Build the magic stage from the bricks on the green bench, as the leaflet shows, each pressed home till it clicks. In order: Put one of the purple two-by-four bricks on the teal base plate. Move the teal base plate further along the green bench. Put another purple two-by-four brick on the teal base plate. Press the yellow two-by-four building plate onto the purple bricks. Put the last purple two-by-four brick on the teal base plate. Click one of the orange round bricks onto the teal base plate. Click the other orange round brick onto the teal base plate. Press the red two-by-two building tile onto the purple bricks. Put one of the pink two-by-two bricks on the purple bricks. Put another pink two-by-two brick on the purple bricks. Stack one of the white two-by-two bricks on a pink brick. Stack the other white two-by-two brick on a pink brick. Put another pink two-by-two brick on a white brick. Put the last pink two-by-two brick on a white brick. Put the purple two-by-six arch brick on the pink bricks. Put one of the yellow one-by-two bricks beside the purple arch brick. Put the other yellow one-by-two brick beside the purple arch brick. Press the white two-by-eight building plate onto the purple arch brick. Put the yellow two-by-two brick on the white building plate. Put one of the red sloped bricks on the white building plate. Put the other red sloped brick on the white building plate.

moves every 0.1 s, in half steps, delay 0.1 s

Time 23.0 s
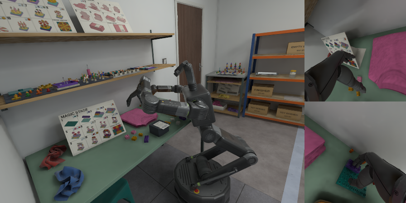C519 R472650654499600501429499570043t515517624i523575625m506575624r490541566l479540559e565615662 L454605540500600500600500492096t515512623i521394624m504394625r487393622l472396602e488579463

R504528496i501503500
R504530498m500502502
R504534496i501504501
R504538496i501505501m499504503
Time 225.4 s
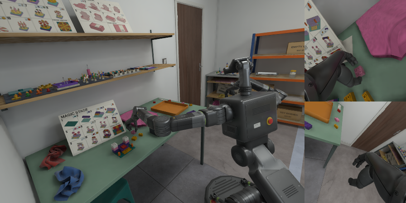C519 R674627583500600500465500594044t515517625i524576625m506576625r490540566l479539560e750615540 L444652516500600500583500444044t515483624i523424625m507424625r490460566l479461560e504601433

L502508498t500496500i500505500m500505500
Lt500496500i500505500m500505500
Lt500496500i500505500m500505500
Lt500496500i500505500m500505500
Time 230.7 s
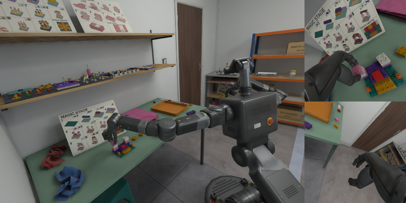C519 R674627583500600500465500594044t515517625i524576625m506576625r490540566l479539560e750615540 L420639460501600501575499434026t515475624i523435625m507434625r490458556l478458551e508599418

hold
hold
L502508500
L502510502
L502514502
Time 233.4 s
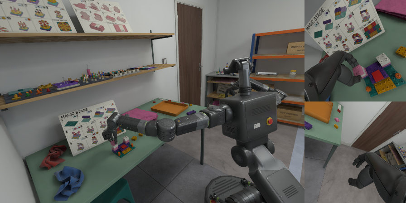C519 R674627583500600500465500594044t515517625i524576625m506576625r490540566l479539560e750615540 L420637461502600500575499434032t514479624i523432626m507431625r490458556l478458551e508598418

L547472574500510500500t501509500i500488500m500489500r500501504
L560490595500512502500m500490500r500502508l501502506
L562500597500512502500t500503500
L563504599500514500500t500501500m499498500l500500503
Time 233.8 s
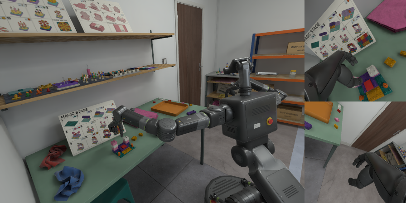C519 R674627583500600500465500594044t515517625i524576625m506576625r490540566l479539560e750615540 L429633475501600500570500429052t515487624i524420626m507420625r490460562l478460556e509598417

L563502599500514500500r500500502l500500502
L563502601502512500500r500500502
L562502597502512500500
L552502582500510500500l501500501
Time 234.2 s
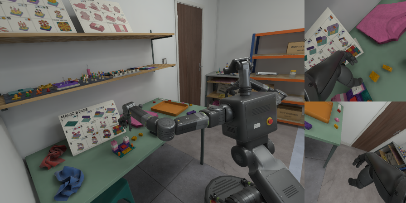C519 R674627583500600500465500594044t515517625i524576625m506576625r490540566l479539560e750615540 L441634495501600500564500423053t515488624i524420626m506419625r490460566l478461558e508598419

L543500564500508500500
L530500545500506500500
L521498529
L513498515
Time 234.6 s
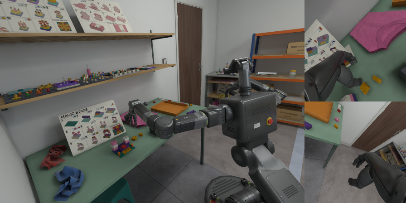C519 R674627583500600500465500594044t515517625i524576625m506576625r490540566l479539560e750615540 L449634507500600500559499420053t515488624i524420626m506419625r490460566l479461559e506599424

hold
hold
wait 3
L500496496
hold
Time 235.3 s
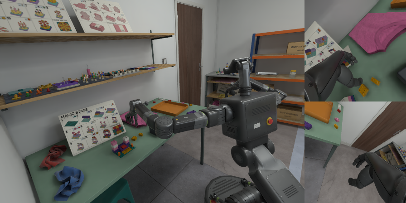C519 R674627583500600500465500594044t515517625i524576625m506576625r490540566l479539560e750615540 L450634509501600500559500419053t515488624i524420626m506419625r490460566l479461559e506599425

hold
hold
B500499499
B504495492
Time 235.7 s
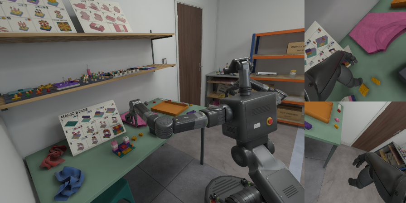C519 R674627583500600500465500594044t515517625i524576625m506576625r490540566l479539560e750615540 L450634509501600500559500419053t515488624i524420626m506419625r490460566l479461559e506599425

B511487478
L506496504500502502500 B518477462
B524468449
B529461439
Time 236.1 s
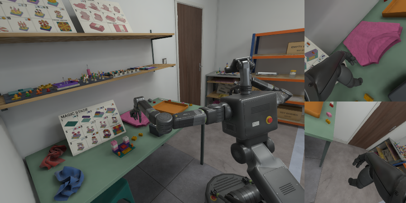C519 R689626587501600501473499596044t515517625i524576625m506576625r490540566l479539560e759615538 L459634531500600501552500415053t515488624i523420626m506419625r490460566l479461559e508599439

B531457433
B531455430
B531456431
B529460437
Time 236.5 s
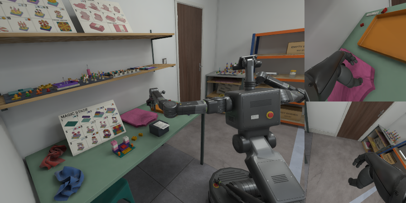C519 R730627594500600500493500600044t515517625i524576625m506576625r490540566l479539560e787615532 L494634586500600500533500406053t515488624i523420626m506419625r490460566l479461559e521599483

L498498496 B524467447
B519475459
B512484473
B505493489
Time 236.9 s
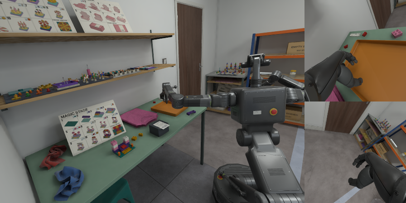C519 R760627593500600500508500600044t515517625i524576625m506576625r490540566l479539560e808615522 L525634620500600500519500402053t515487624i524420626m506419625r490460566l479461559e539599518

hold
hold
hold
hold
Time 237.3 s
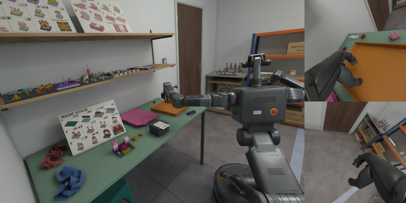C519 R761626592500600500509500600044t515517625i524576625m506576625r490540566l479539560e811615521 L526634621500600500518500402053t515487624i523420626m506419625r490460566l479461559e541599521

hold
hold
hold
L520500509500502500500
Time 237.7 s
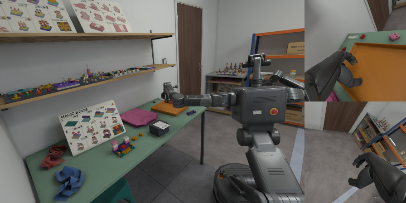C519 R761627593500600500509500600044t515517625i524576625m506576625r490540566l479539560e811615521 L526634622500600500518500402053t515487624i523420626m506419625r490460566l479461559e541599522

L541506524500506500500
L568510543500508500500
L582512552500510500500
L595514560500512500500
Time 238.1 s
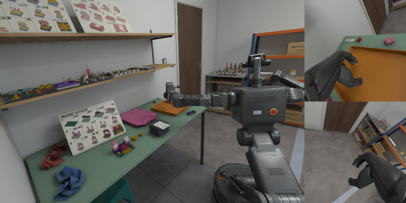C519 R761627592500600500509500600044t515517625i524576625m506576625r490540566l479539560e811615521 L536636628500600500514500401053t515487624i523420626m506419625r490460566l479461559e542600525

L597516560500512500500
L599516560502512500500
L597516560502512500500
L595514560500512500500
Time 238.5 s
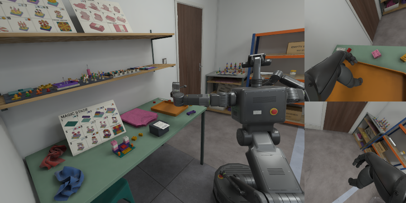C519 R761627593500600500509500600044t515517625i524576625m506576625r490540566l479539560e811615521 L555640640500600500506500400053t515487624i523420626m506419625r490460566l479461559e545602537

L591516558500512500500e531504565
L576522547500510500500e529506555
L553526532502508500500
L529528515
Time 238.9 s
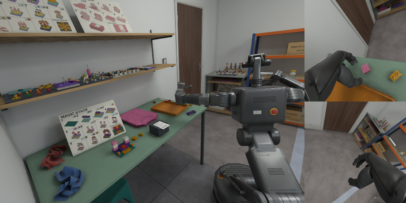C519 R761627593500600500509500600044t515517625i524576625m506576625r490540566l479539560e811615521 L571644651500600499498499400053t515487624i523420626m506419625r490460566l479461559e551604550

L510526506
L502516500
hold
L500498498
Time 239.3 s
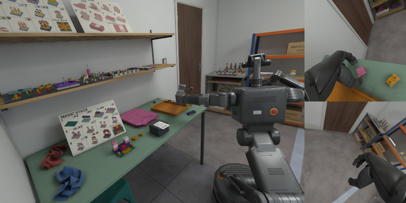C519 R761627592500600500509500600044t515517625i524576625m506576625r490540566l479539560e811615521 L574649652500600500497500400053t515487624i523420626m506419625r490460566l479461559e552606552

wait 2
L502508496t500495500i500505500m500505500
L504518494
L504524496t500495500i500505500m500505500
L502522498t500496500i500506500m500505500
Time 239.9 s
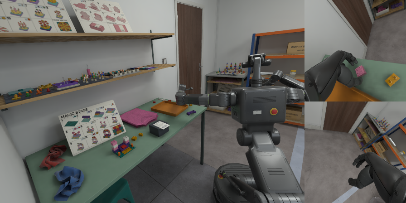C519 R761627592500600500509500600044t515517625i524576625m506576625r490540566l479539560e811615521 L574651652500600500497500400046t515484625i523423626m506423625r490460566l479461559e552606552

L502516498t500496500i500506500m500505500
L502510498t500496500i500506500m500505500
L500502498500500502500t500496500i500506500m500505500
L500498498t500495500i500506500m500505500
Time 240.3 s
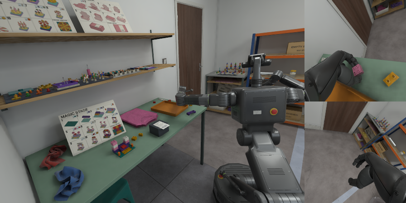C519 R761627593500600500509500600044t515517625i524576625m506576625r490540566l479539560e811615521 L574655652500600500497500400035t515480625i523430626m506429625r490460566l479461559e552608551

Lt500495500i500506500m500505500
Lt500500499i500501500m500505500
Lt500494499i500504499m500502500
Lt501483496i499508497m500505497r500500498l500500498
